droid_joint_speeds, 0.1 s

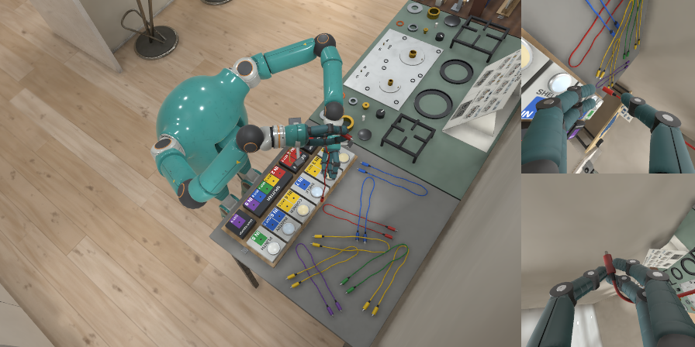R joints 128 50 -45 66 82 -53 -149, 646 -13 623, 75 66 -11, -28 16 -95, 0, tips 0 -9 144, 12 14 146, -12 3 145. L joints 97 77 -77 111 -75 25 12, 561 84 153, 42 -72 -55, 58 -25 77, 35, tips 0 27 146, 12 -26 147, -12 -26 147. Torso joints 440. Base. Camera 919 -520 1475, -38 30 -87, 78 61 -13

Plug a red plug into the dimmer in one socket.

[0.00, 0.00, 0.00, 0.00, 0.00, 0.00, 0.00, 1.00, 0.000, 0.000, 0.000, 0.000, 0.000, 0.000, 0.000, 0.000, 0.000, 0.05, 0.04, -0.16, 0.02, 0.13, -0.10, 1.40, 0.72, 0.000, 0.000, 0.000, 0.000, 0.000, 0.000, 0.000, 0.000, 0.000, 0.000, 0.000, 0.000, 0.00]
